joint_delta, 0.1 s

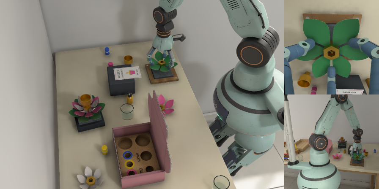R joints 46 25 128 14 23 -119, 246 -274 873, -1 0 -100, 48 88 0, 73, tips 0 -44 146, 39 22 147, -39 22 147. Torso joints 282. Base. Camera 573 826 1830, -15 -68 -72, -98 20 1

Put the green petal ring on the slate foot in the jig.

R497502502502496501485t500506499i491495498m509495498 B500500500
